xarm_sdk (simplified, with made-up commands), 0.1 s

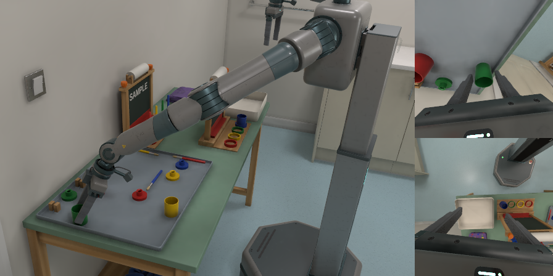R 423 -383 1190, 1 0 -100, 0 100 0, 128. L 631 804 804, 35 30 -88, -66 75 -1, 66. Base. Camera -208 1606 1671, 38 -80 -46, -89 -46 6
right.set_servo_cartesian([423.2, -383.3, 1190.2, -179.8, 0.3, 180.0])
right.set_gripper_position(850)
left.set_servo_cartesian([631.1, 804.3, 804.4, -179.6, 27.8, -138.6])
left.set_gripper_position(437)
base.move(0.0, 0.0, 0.0)

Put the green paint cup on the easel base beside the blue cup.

right.set_servo_cartesian([423.4, -383.0, 1190.2, -179.8, 0.4, 180.0])
left.set_servo_cartesian([630.9, 803.8, 804.9, -179.6, 27.8, -138.6])
left.set_gripper_position(427)
base.move(0.1, -0.2, 0.0)
